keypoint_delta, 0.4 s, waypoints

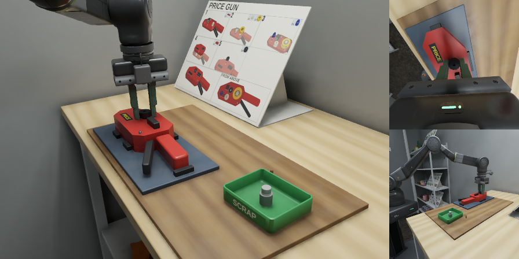R -123 276 722, 0 100 0, 96 0 29, 26. Camera 347, -2 41 91, 100 5 0

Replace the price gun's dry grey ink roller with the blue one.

R500499500495501488506501513
